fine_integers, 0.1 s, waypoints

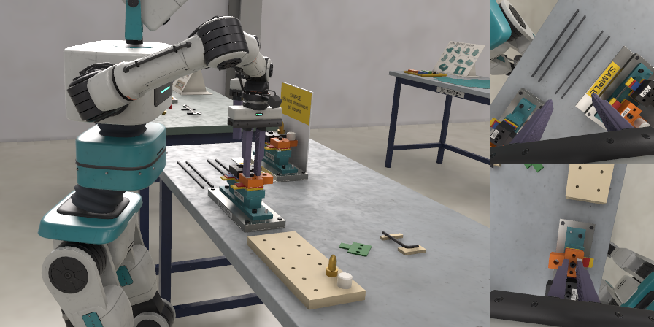R 379 -17 122, 0 0 -100, -89 -45 0, 18. L 330 280 152, 0 0 -100, 30 95 0, 87. Base. Camera 455 -1417 546, -6 96 -28, 100 8 5
37879,-1658,12186,26766,-16425,-30,1808,32981,28048,15225,4779,31013,5,8692,0,0,0

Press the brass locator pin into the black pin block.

37847,-1710,12266,26884,-16218,19,1808,32977,28048,15221,4778,31013,5,8692,-5,-3,4
